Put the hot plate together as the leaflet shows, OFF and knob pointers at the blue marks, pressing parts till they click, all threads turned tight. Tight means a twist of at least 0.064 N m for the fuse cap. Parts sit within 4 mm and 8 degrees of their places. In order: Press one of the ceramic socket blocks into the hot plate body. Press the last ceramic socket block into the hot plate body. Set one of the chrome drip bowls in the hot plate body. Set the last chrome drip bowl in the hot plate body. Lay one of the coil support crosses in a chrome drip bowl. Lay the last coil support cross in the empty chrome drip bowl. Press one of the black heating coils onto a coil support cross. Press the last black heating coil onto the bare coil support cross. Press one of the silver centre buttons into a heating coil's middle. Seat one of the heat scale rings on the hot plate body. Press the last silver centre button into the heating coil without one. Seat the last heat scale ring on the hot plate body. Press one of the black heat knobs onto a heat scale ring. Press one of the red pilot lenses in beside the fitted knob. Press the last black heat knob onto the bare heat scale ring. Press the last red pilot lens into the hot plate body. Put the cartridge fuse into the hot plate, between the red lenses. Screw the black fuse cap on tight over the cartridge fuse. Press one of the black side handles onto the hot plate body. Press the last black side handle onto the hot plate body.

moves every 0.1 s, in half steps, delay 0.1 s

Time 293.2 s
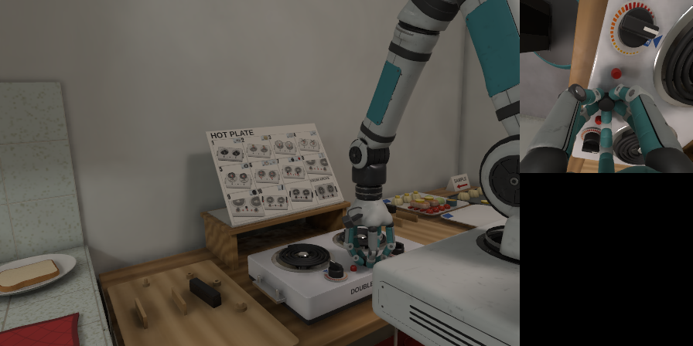C510 R562589442500600499540500592022t500481647i519495647m511515646r489515647l482494646e584442390

R502498501500598500500
R502498501500598500500l512504494
R502498501502598501500i487505493m493492495r507488493
R502498501502590501500
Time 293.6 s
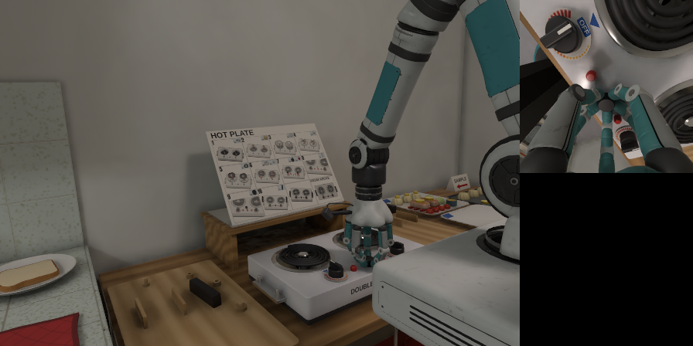C510 R562589442500600500588500548021t500481647i517493647m513514646r492516646l481497646e584442390

R502498501500556500500t500510495i488508493m491494495r503487494l513499494
R502498501500520500500i490511493m489497495r501485493l514495494
Ri491513493m487498495r500484493l514492494
hold
